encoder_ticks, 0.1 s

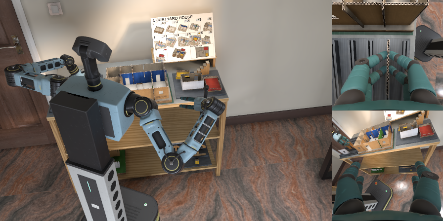R joints -44 37 81 127 -58 94 -116, 283 -395 271, 57 62 -54, 55 -78 -32, 112, tips 19 -66 131, 19 66 131, -19 66 131, -19 -66 131. L joints 70 97 -80 123 -81 64 -128, 385 338 110, 17 -29 -94, -87 -49 0, 0, tips 19 7 130, 19 -6 131, -19 -6 129, -19 7 130. Torso joints 675. Base. Camera -913 -793 1307, 69 32 -65, 39 -92 -4
1544,2464,2974,3495,1385,3112,732,112,19,-66,131,19,66,131,-19,66,131,-19,-66,131,2847,3153,1134,3448,1121,2776,595,0,19,7,130,19,-6,131,-19,-6,129,-19,7,130,675,0,0,2048

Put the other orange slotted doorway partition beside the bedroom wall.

1544,2464,2974,3495,1385,3113,732,112,19,-66,131,19,66,131,-19,66,131,-19,-66,131,2893,3163,1202,3456,1176,2872,609,0,19,-17,115,19,31,101,-19,27,104,-19,-28,103,675,0,0,2048
